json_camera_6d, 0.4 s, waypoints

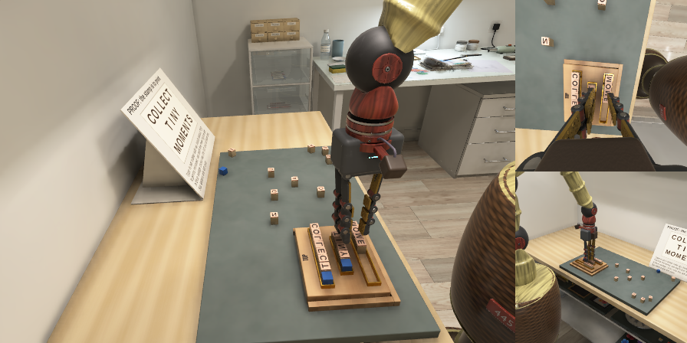R 168 94 552, 5 85 52, 98 -13 12, 27. Camera 472, -5 -85 -53
{"arm": {"position": [0.168, 0.094, 0.552], "rotation": [-0.168, -0.510, 0.844, 0.985, -0.126, 0.120], "gripper": 0.027}}

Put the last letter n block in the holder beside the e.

{"arm": {"position": [0.108, 0.066, 0.587], "rotation": [-0.706, -0.342, 0.620, 0.706, -0.399, 0.585], "gripper": 0.032}}
